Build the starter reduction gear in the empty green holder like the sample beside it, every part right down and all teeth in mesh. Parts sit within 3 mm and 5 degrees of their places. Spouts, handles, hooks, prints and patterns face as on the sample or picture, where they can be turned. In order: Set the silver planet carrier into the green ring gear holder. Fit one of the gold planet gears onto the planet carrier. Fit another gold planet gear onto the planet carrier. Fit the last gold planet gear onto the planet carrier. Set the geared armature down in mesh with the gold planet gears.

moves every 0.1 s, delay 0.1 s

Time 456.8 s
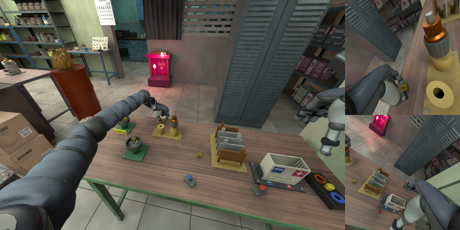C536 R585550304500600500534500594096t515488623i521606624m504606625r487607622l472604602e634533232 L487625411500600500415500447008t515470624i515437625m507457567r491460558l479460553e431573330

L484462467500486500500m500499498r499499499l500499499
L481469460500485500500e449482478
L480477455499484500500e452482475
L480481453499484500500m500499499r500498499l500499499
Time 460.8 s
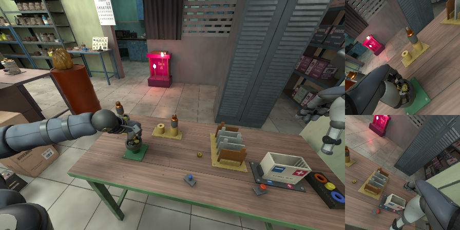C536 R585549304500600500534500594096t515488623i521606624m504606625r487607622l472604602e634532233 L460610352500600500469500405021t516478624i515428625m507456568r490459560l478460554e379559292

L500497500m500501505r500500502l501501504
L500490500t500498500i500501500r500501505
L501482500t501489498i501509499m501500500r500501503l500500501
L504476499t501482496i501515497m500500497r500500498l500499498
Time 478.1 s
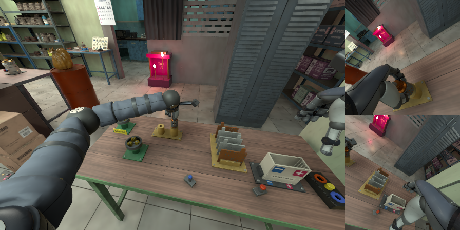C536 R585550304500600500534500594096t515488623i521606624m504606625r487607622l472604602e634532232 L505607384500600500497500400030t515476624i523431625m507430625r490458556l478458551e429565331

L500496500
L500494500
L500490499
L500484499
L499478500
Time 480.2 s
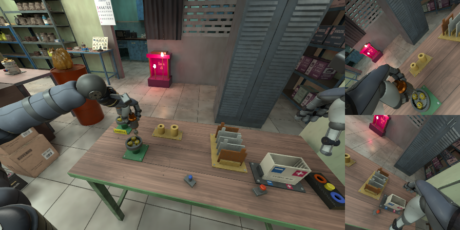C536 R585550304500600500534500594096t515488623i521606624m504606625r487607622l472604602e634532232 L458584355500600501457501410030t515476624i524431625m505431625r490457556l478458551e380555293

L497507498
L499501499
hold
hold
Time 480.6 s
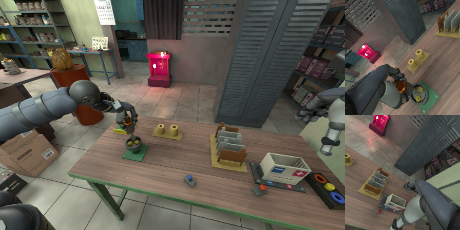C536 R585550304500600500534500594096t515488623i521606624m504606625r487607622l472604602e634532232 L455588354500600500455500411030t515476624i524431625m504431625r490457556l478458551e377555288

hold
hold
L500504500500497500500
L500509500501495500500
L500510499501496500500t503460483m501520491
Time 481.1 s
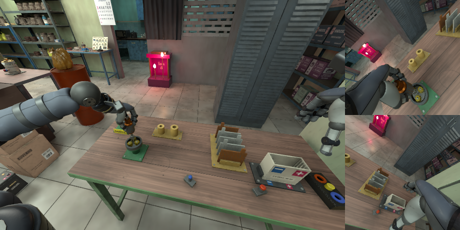C536 R585550304500600500534500594096t515488623i521606624m504606625r487607622l472604602e634532232 L455590354500600500457500410030t515476624i524431625m504431625r490457556l478458551e377555288

L500507499500497500500
L500506499
L500504500
L500501500
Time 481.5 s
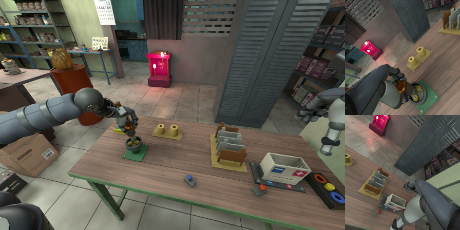C536 R585550304500600500534500594096t515488623i521606624m504606625r487607622l472604602e634532232 L455594354501600500461500408030t514476624i524431625m505431625r490457556l478458551e377556288

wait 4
L500497499
hold
hold
hold
L501500499500494500500
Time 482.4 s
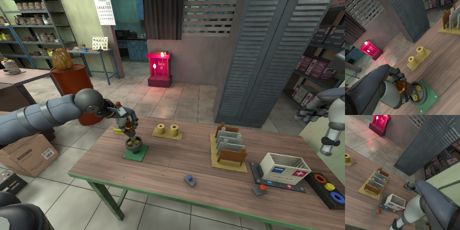C536 R585550304500600500534500594096t515488623i521606624m504606625r487607622l472604602e634532232 L455594354501600500461500408030t514476624i524431625m505431625r490457556l478458551e377556288

L501503499500487500500
L502504499501485500500
L501504499501486501500
L501503499500486501500
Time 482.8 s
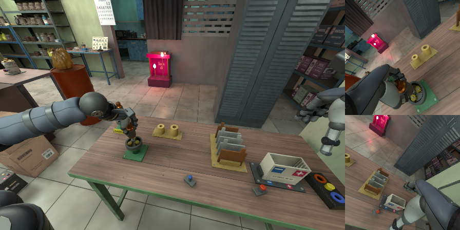C536 R585550304500600500534500594096t515488623i521606624m504606625r487607622l472604602e634532232 L455596353501600501477501403030t514476624i524431625m505431625r490457556l478458551e378556290

L501501500500486500500
L500499500500491500500
hold
hold
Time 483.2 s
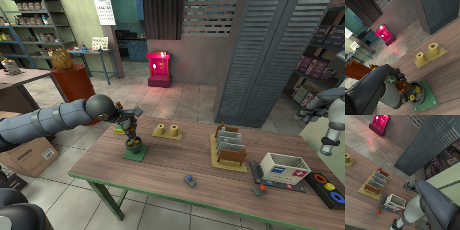C536 R585550304500600500534500594096t515488623i521606624m504606625r487607622l472604602e634532232 L455597354500600500493500400030t514476624i524431625m505431625r490457556l478458551e380557294

hold
hold
L500501499500498500500t502478494i498511497m501511496
L500501499500497500500t499500500i500501500m500501500
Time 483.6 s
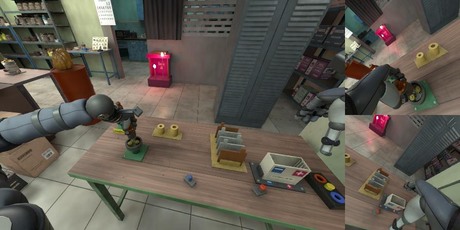C536 R585550304500600500534500594096t515488623i521606624m504606625r487607622l472604602e634532232 L455597354500600500493500400030t514476624i524431625m505431625r490457556l478458551e380558294

L500501499500497500500t500501500i500499500m500499500
L500501500500496500500t500502500i500497500m499497500
L500501500499496500500t501502500i500496500m500496500
L500499500500496500500t501508500i500492500m500492500r500501502l500501501
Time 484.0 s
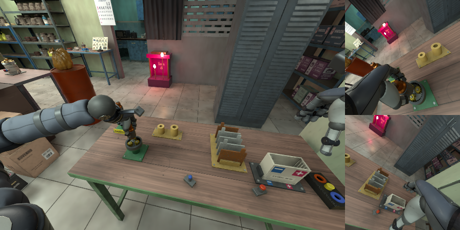C536 R585550304500600500534500594096t515488623i521606624m504606625r487607622l472604602e634532232 L455597353500600500499500400036t514479624i524429625m505428625r490457556l478458551e381558295

L500491500500498500500t501509500i500491500m501492500r500500504l501503503
L500482500t501505500i500495500m501495500r500501503l500501504
L500469500r500502506l500501503
Re500500500 L500458499r500502505l501501505e505490507
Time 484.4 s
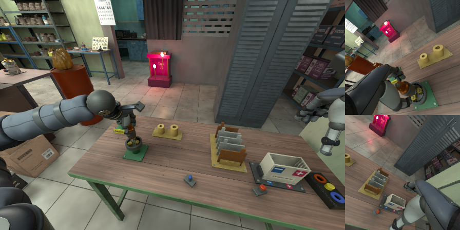C536 R585550304500600500534500594096t515488623i521606624m504606625r487607622l472604602e634532232 L455592354500600500502500400051t515487624i524421625m506420625r490458560l478460554e382558296

L500456494i499500500r500501505
L500462488r500500502l501500504
L499476481r500500502l500500502
L499490478r500500501
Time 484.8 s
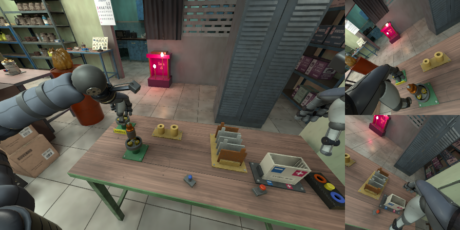C536 R585550304500600500534500594096t515488623i521606624m504606625r487607622l472604602e634532232 L455574350500600500501500400051t515487624i523421625m506420625r490460565l479461559e383554299

L499497485
hold
hold
hold
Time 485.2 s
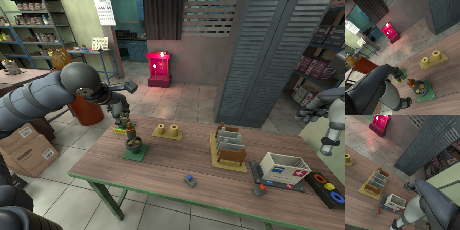C536 R585550304500600500534500594096t515488623i521606624m504606625r487607622l472604602e634532232 L455573345500600500502500400051t515487624i523421625m506420625r490460566l479461560e382553297

hold
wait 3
L500501500
hold
hold
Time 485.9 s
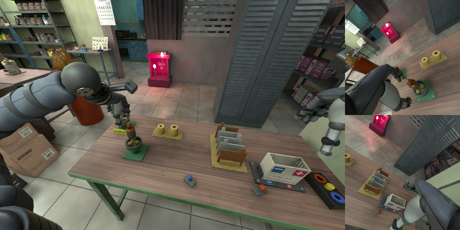C536 R585550304500600500534500594096t515488623i521606624m504606625r487607622l472604602e634532232 L455573345500600500502500400051t515487624i523421625m506420625r490460566l479461560e382553297

hold
hold
hold
hold
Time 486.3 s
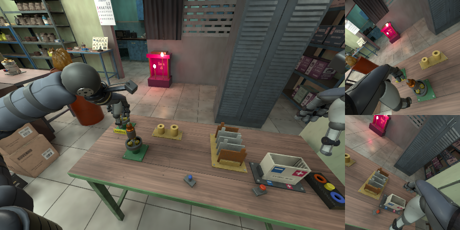C536 R585550304500600500534500594096t515488623i521606624m504606625r487607622l472604602e634532232 L455573345500600500502500400051t515487624i523421625m506420625r490460566l479461560e382553297

hold
hold
hold
hold
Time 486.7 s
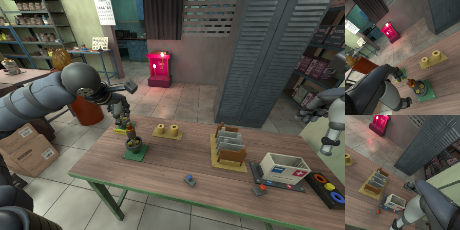C536 R585550304500600500534500594096t515488623i521606624m504606625r487607622l472604602e634532232 L455573345500600500502500400051t515487624i523421625m506420625r490460566l479461560e382553297

done
